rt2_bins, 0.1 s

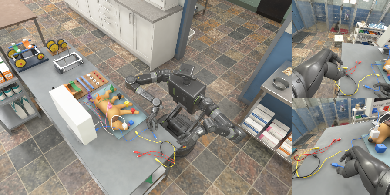R 478 58 47, 17 69 -71, 97 -25 0, 10, tips 15 29 125, 15 64 125, 6 44 74, -10 40 66, -22 40 59. L 503 300 252, 23 -63 -74, -94 -34 0, 10, tips 15 -29 125, 15 -64 126, 6 -44 74, -10 -40 66, -22 -39 60. Base. Camera 1150 591 1446, -47 -45 -76, -73 68 5

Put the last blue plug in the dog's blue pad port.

0 134 136 122 127 127 128 229 128 128 128 128 128 128 128 128 128 128 128 128 128 128 128 128 128 128 128 128 128 230 128 128 128 128 128 128 128 128 128 128 128 128 128 128 128 128 128 128
